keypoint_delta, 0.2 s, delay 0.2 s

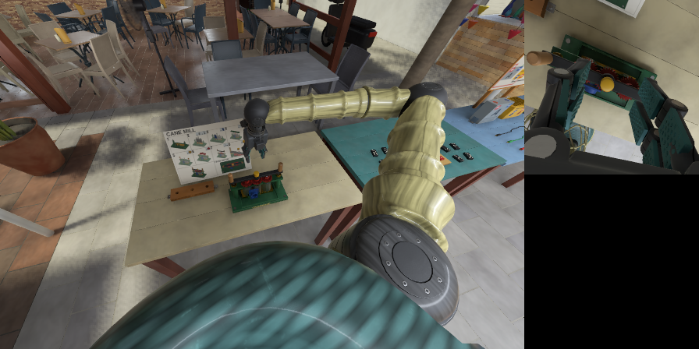R -35 548 558, -8 98 19, 92 1 39, 56. Base. Head -33 51. Camera 842, 0 78 63, 100 0 0

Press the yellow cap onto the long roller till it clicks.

R499503503501500494501500494 B500500500
